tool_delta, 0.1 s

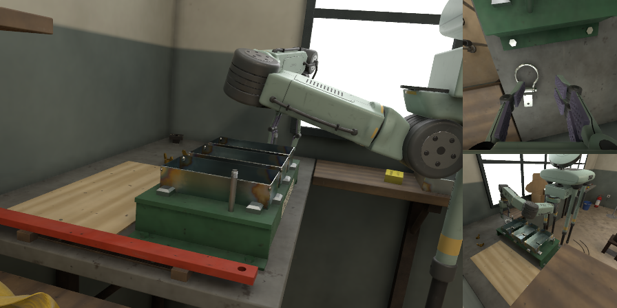R 173 200 1075, -10 99 5, -90 -11 42, 55. Base. Camera 289, 2 23 97, 100 -9 0

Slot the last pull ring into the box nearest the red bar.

R500499522500500500464 B500500500
